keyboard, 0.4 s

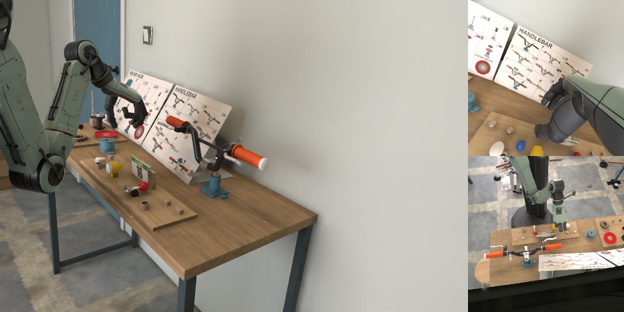R -329 315 1121, -5 98 18, 86 -5 51, 46, tips 20 23 149, 31 89 150, 8 88 150, -13 49 80. Base. Camera 498, 4 33 94, 99 -11 0

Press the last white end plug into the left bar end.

> a74 f59 w13 k9 l3
